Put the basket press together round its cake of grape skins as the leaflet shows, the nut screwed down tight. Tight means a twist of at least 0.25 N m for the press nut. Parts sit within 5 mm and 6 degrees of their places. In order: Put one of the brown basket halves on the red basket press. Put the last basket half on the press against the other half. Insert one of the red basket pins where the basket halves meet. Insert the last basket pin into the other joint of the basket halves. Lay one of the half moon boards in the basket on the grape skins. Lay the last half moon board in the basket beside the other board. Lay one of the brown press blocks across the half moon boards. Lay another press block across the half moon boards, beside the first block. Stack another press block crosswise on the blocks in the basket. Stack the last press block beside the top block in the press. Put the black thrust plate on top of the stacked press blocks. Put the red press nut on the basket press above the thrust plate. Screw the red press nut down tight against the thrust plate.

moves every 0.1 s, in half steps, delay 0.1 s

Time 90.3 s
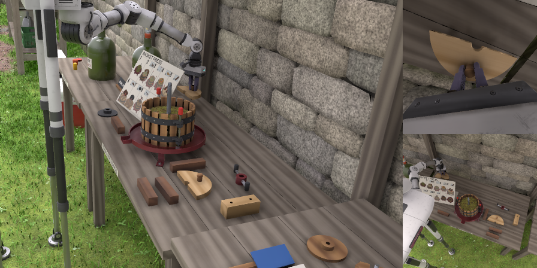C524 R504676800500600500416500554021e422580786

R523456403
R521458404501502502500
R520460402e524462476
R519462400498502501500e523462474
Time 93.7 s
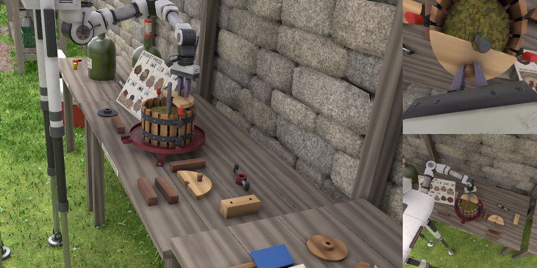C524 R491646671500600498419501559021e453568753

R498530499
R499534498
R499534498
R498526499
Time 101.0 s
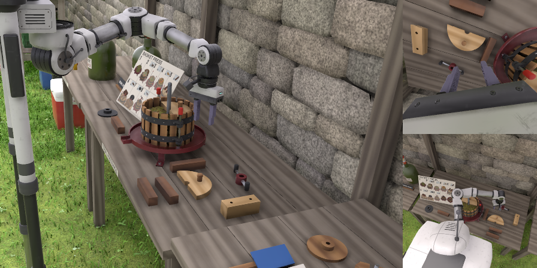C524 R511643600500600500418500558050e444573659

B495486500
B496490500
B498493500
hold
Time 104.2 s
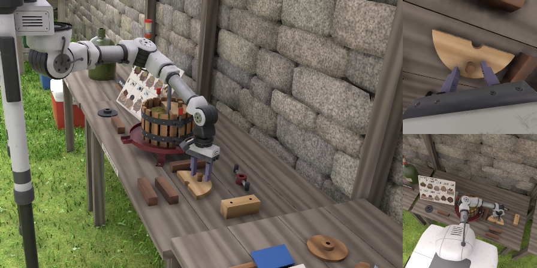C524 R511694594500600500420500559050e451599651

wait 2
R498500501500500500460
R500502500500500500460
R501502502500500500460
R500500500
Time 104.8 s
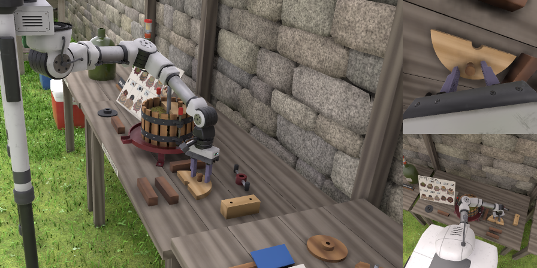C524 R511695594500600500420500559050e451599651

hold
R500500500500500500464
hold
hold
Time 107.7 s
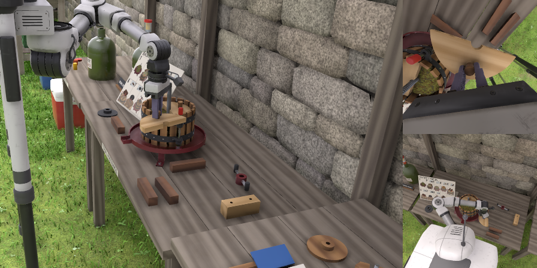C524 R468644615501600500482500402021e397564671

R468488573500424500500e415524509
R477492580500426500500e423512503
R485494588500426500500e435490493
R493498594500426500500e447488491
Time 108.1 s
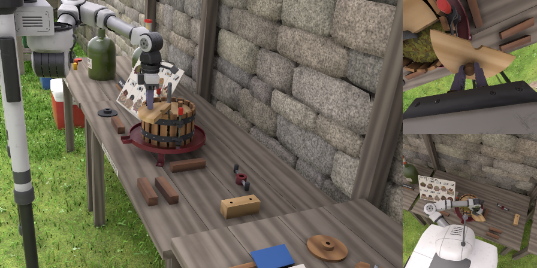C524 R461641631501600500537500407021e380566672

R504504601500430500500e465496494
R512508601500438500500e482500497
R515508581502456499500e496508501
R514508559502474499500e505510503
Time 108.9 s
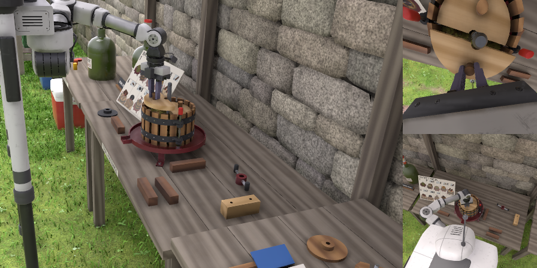C524 R464644659500600500581500442021e376568672

hold
hold
hold
R506506505502500501500
R511514509
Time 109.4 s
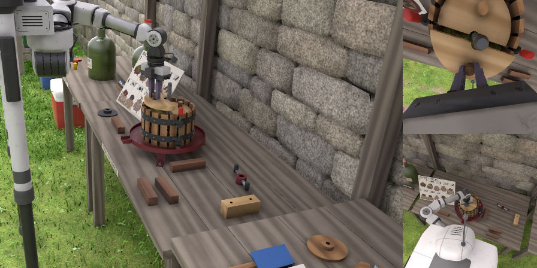C524 R464644659500600501581500441021e376568672

R509524508
R503530503
R500534500
R502532499
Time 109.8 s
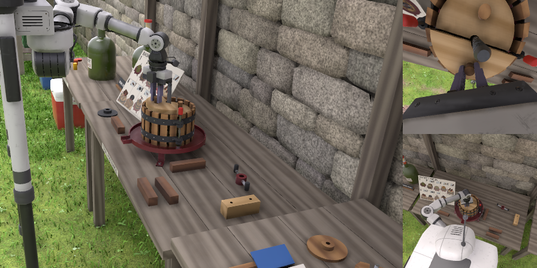C524 R465650660499600502581501441021e378571673

R502526499
R500520500
R500514500
R501508502
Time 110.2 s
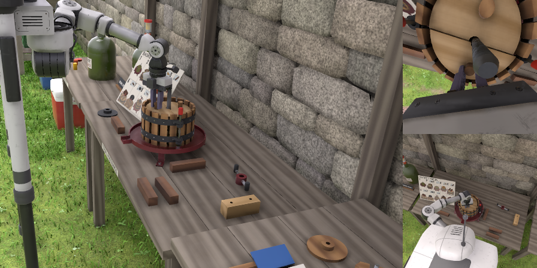C524 R465655660499600502581501441021e379573673

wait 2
R500500500
hold
R500500500501500502514
hold
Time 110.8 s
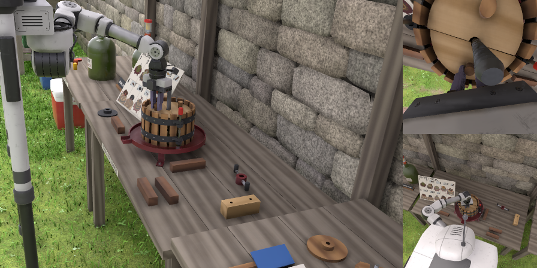C524 R466656660500600501581501441021e379573674

hold
hold
hold
hold
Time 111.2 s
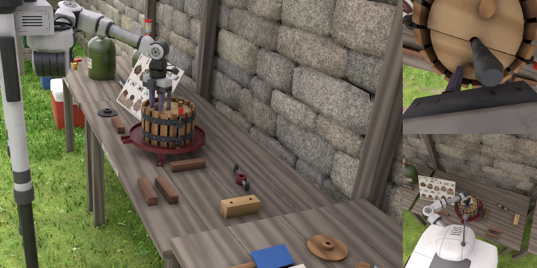C524 R466656660499600501581501441035e380573674

hold
hold
R500480500
R498460501
R494446502502504499500
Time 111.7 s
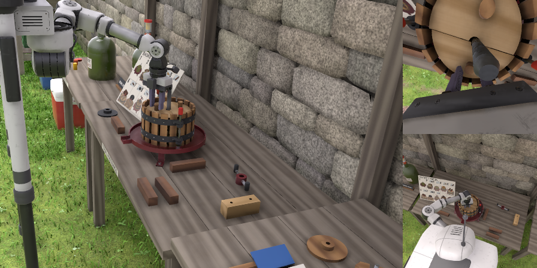C524 R466652660499600502581502441035e379571673

R488444508502512499500
R469448528506530500500
R446458548513548502500
R436482557521562500500
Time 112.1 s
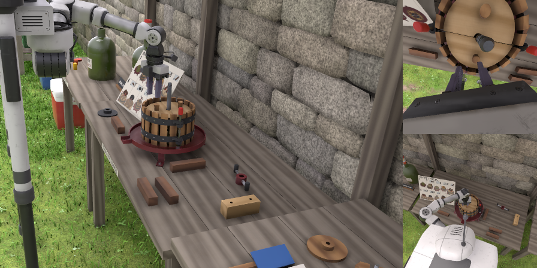C524 R459641666500600507567505426035e370565670

R439508559525568499505
R447528554525572501500
R452538548525572505516
R457544543522572510500
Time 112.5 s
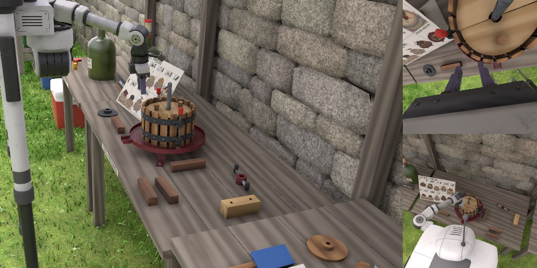C524 R447645677507597523522521405051e355567666

R460546540519572515509
R461550535513570523500
R462554533509568531500
R464556532507566536500
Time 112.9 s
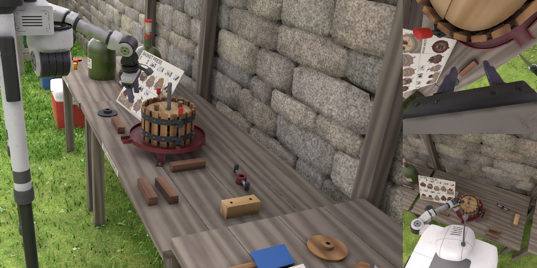C524 R439656685505595530469530410060e350568664

R463556530505564538500
R463560530505562542500
R463566530505562542503
R464572532504560541500
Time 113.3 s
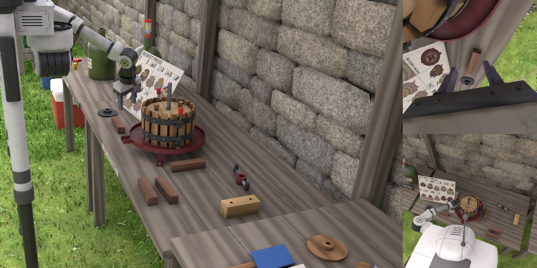C524 R431669692491594534425516436060e357569667

R464574532502554535500
R473564527501538525500
R481546520502524514500
R489528512502512506500
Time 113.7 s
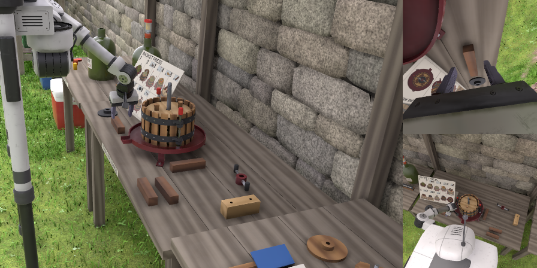C524 R424682698484591539408501462063e362573670

R494516506
hold
R501502502
R500500500
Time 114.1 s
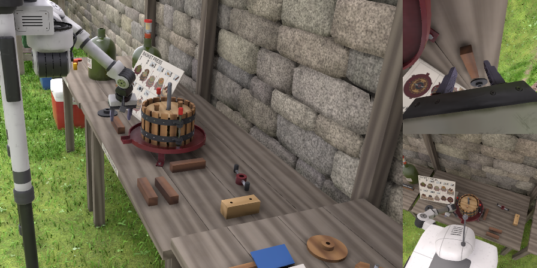C524 R424684699485591540407500463063e362574670

hold
R500502500
R499512509500498500500
R497526518
R497540524500498500500e502536508
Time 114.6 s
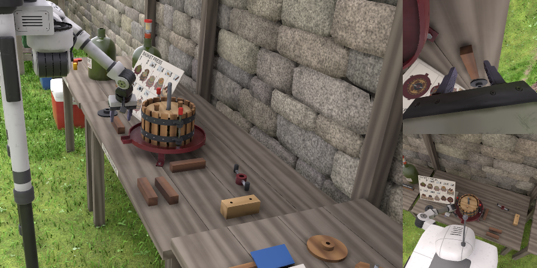C524 R423687700484591539407500462063e363576671

R495546525e504542507
R494540521e504534505
R494530514
R497520509
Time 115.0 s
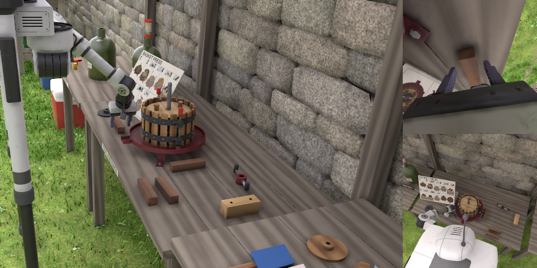C524 R422695705484590539407500462063e363583672

R497514505
R499508502
hold
hold
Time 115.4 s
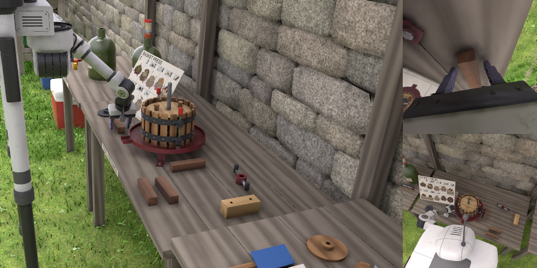C524 R422697705484590539407500462063e364585672

hold
R500500500500498500460
R500500500500498500460
R500500500500500500460
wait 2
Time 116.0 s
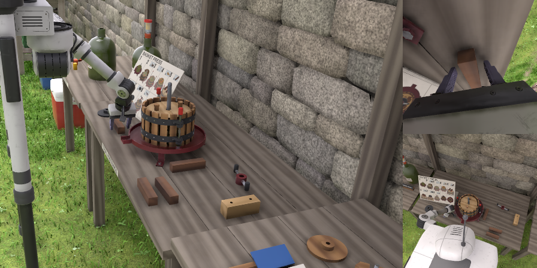C524 R422697705484590539408500462057e364585672

R500500500500500500460
R500500500500500500465
hold
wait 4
R500478500
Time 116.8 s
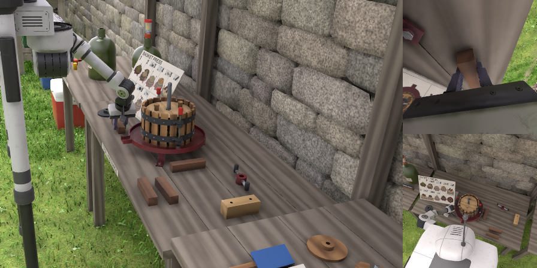C524 R422697705484590539408500462032e364585672

R500456500500502500500
R504434499500510500500
R511418495500522500500e478442482
R522398489500538500500e454446472
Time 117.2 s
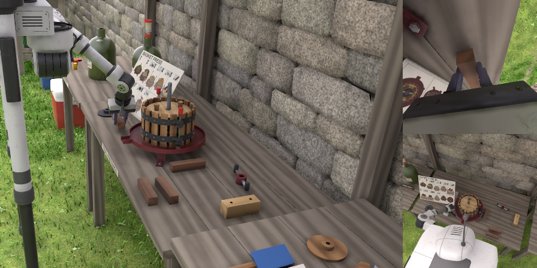C524 R422687705486591540406500466032e361575670

R530382482500554500500e434456464
R540376475500570500500e426468458
R551376468500580500500e426480458
R561382460500586500500e443484463
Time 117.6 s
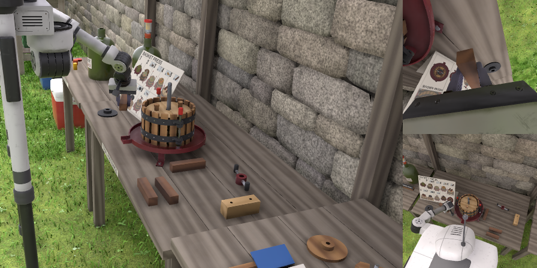C524 R430662701504591542400500509032e346568661

R569388454502588499500e456498474
R580402442501588498500e484502488
R590424433499584498500e510498505
R597466428500574500500
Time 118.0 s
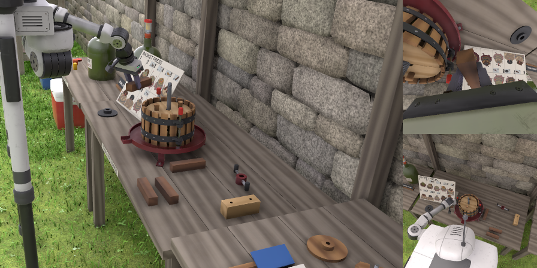C524 R445640689528591532425500566032e342566659

R596506431500560500500
R579530442499542498500
R555534460499526498500
R530526476499512498500
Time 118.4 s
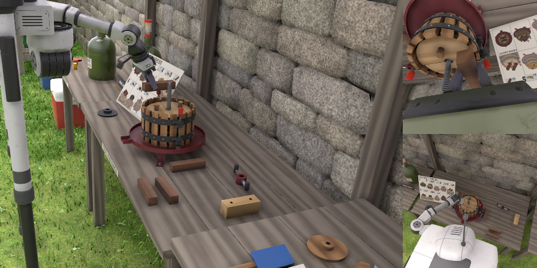C524 R463641676538591518456500590032e353571666

R517516486500504500500
hold
hold
hold
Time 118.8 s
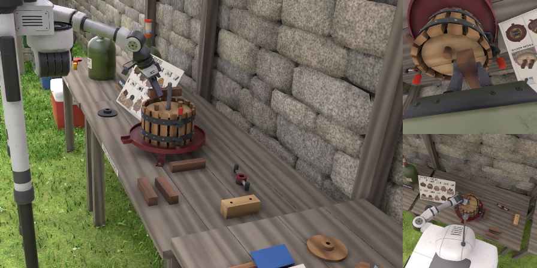C524 R467644674539591517459500591032e355572667

hold
hold
R501514498501500498500
R503526497
R505532494501500498500
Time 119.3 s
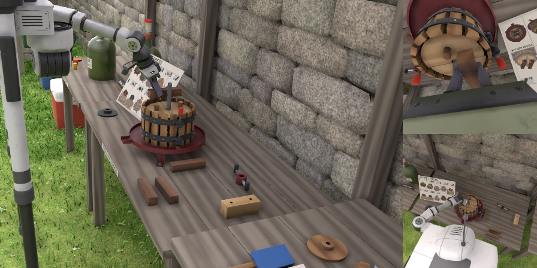C524 R467646674539590517459500591032e355573668

R503530497
R501526498
R500520500
R500514500
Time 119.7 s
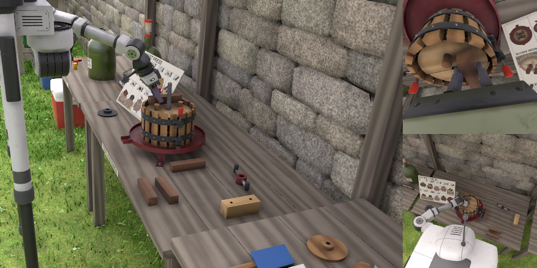C524 R467653673540590518459500591032e356576669

R500508500
R500504500
hold
hold
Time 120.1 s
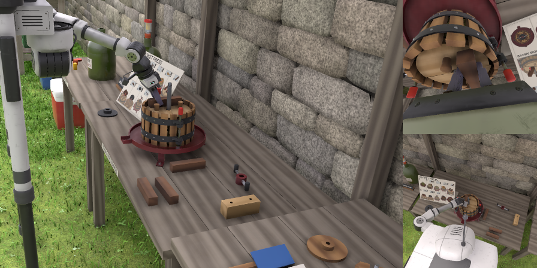C524 R467654673540590518459500591032e357577669

R500500500500500500510
R500500500500500500509
hold
hold
hold
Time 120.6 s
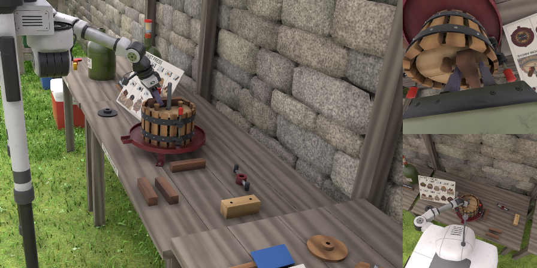C524 R467654673540590518459500591041e357577669

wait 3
R491482497
R483462491
R478450482500498500500
R475452468496494499500
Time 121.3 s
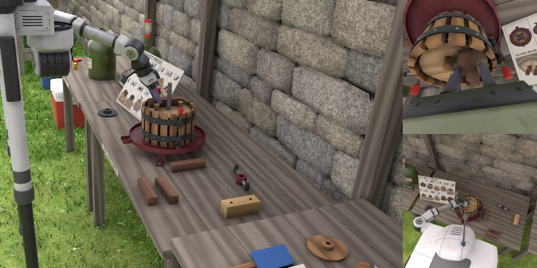C524 R465649672540590518459500591041e353573666

R478464436485480500500
R483482403476464503500e506492500
R495506382472446504500e537526524
R506528377472432504509e575540540
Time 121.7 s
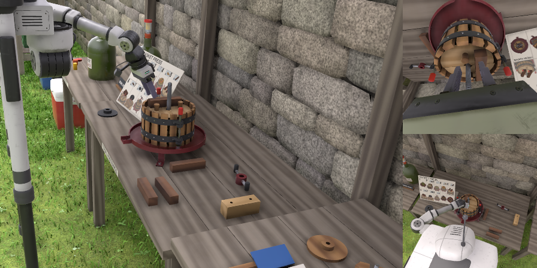C524 R461643656536592514442510581041e354572667

R517546386473424500500e599542543
R526556400473422494518e607550536
R529560410465426494500e589572529
R529558416455434495504e562588519
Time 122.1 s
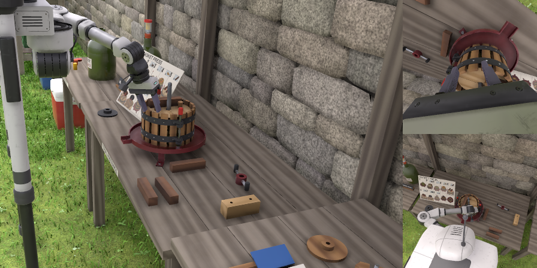C524 R465653633530595513410523537059e375583675

R524556421446442502500
R522552422440448510500
R521554418436452517500
R522556409439456521500
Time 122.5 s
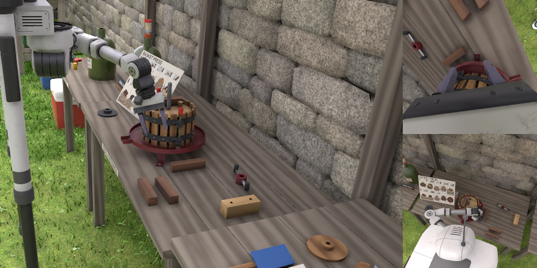C524 R470665616526596487404524486063e382603675

R523562403452462521500e545598484
R524564403466470519500e558592478
R522556420483482512500
R515542441
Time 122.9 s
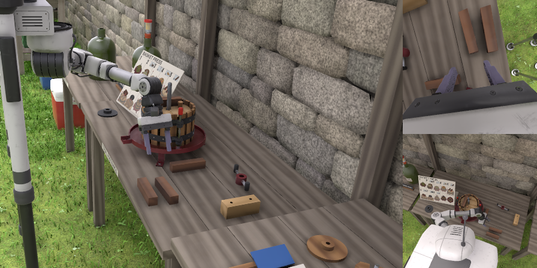C524 R474677598519591464409503459063e390618673

R508526464
R504514480
R503510489
R504508493
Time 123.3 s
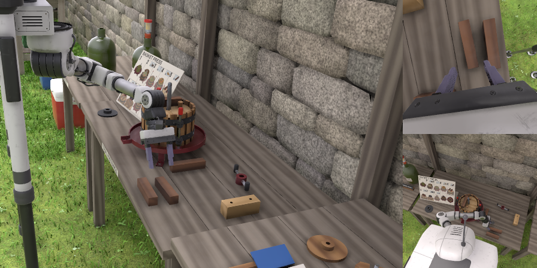C524 R477684588518591462410500457063e398625670

R503504495
hold
hold
hold
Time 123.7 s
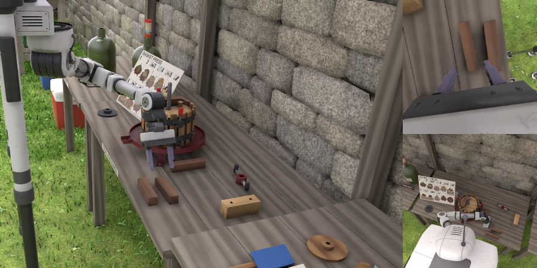C524 R477684587518591462410500457063e399625670

hold
R501514496
R501530491
R502542487
R503546482498500501500
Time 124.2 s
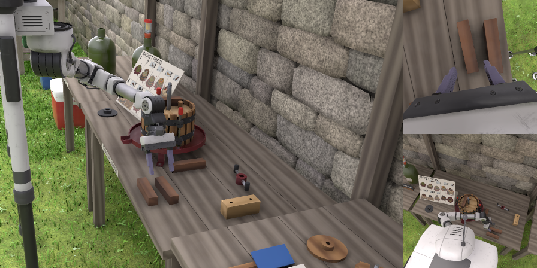C524 R477690586518591462410500457063e400628669

R505540484
R505530488
R504520493
R503514495
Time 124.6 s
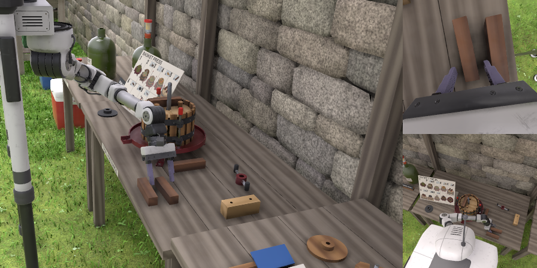C524 R478697583518591462410500457063e401632667

hold
R501502498
hold
R500500500
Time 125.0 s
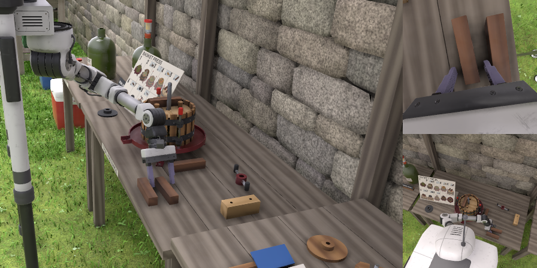C524 R478698583518591462410500457063e402632666

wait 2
R500500500500500500460
R500500500500500500460
R500500500500500500460
hold
R500500500500500500460
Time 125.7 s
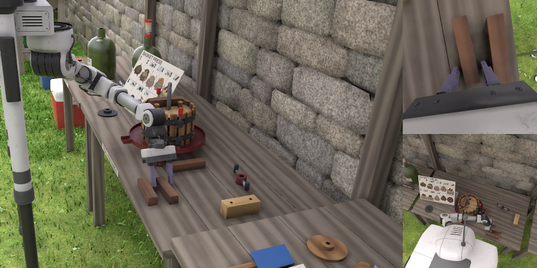C524 R478698583518591462410500457035e402632666

R500500500500500500465
hold
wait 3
R500480500e500498500
R501456502500498500500
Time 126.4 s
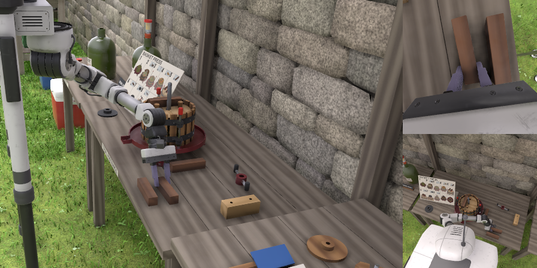C524 R478697583518591462410500457031e402632666

R500436506500492500500
R500426515500484500500
R501416525500474500500
R502412535500466500500
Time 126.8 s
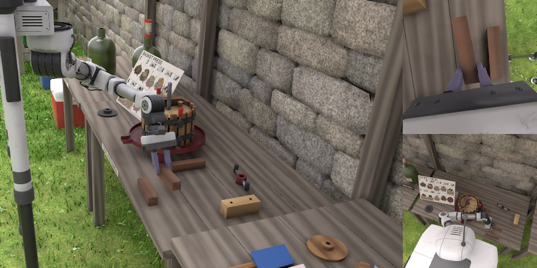C524 R479683585521591464414500449031e401628668

R502418539500462500500e470480511
R502428541500462500500
R500438542500462500500
R501442544500462500500
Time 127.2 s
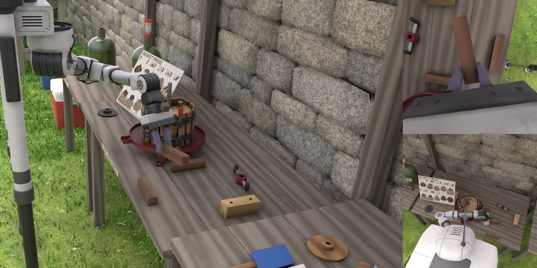C524 R479665594532591472434500425031e394621671

R501446546500462500500
R500448546499462498500
R500452546499462498500
R498454549500462500500
